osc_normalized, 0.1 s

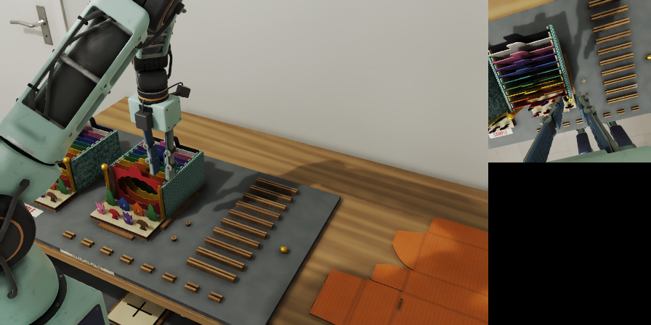R 511 97 969, 0 1 -100, 0 -100 -1, 30. Base. Camera -228 -503 1620, 73 38 -56, 46 -89 0

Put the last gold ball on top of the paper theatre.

[0.010, -0.143, -0.021, 0.000, 0.000, 0.000, 0.57, 0.000, 0.000, 0.000]
